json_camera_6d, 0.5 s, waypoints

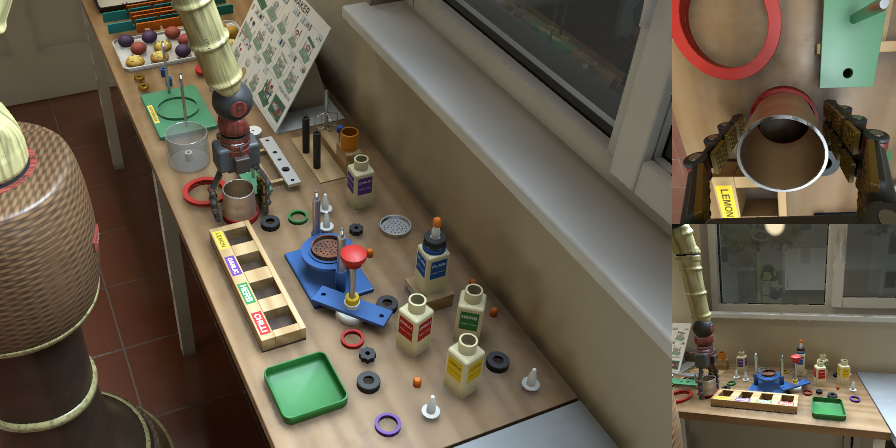R -212 -34 1802, -2 77 64, 92 -24 32, 92. Base. Camera 2001, 1 -77 -64
{"arm": {"position": [-0.212, -0.034, 1.802], "rotation": [-0.402, -0.588, 0.702, 0.915, -0.243, 0.321], "gripper": 0.092}, "base": [0.000, 0.000, 0.000]}

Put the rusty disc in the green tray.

{"arm": {"position": [-0.212, -0.068, 1.773], "rotation": [-0.406, -0.587, 0.700, 0.914, -0.246, 0.324], "gripper": 0.092}, "base": [0.000, 0.000, 0.000]}
